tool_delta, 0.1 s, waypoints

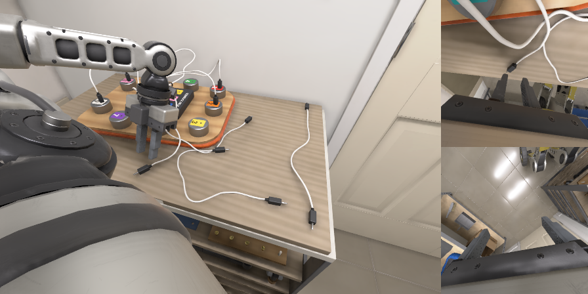R 479 132 -169, 0 100 0, -66 0 75, 110. L -176 340 346, -25 91 -33, 86 5 -50, 29. Base. Head 49 44. Camera 424, 0 69 73, 100 0 0

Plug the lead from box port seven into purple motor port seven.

L500490506502499519500 B500500500 E500500
